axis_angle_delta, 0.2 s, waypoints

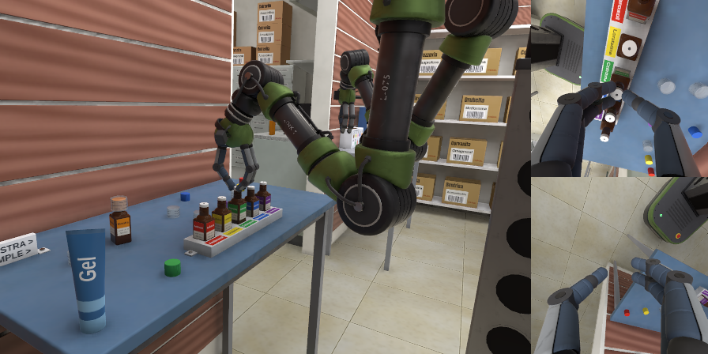R 501 -375 998, -5 5 -100, -70 71 7, 33, tips 0 -25 146, 12 24 146, -12 24 146. L 421 228 899, -7 -3 -100, 93 37 -7, 7, tips 0 12 145, 12 -13 146, -12 -12 146. Base. Camera -155 765 1091, 66 -72 -22, -73 -68 4

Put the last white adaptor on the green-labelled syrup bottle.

right position: 0.0 0.0 0.0; gripper: 3.3; thumb: 0.0 0.0 0.0; index: 0.0 0.0 0.0; middle: 0.0 0.0 0.0
left position: 0.0 0.0 -0.2; gripper: 0.0; thumb: 0.0 -0.8 -0.3; index: 0.0 0.8 -0.2; middle: 0.0 0.7 -0.2
base: 0.0 0.0 0.0
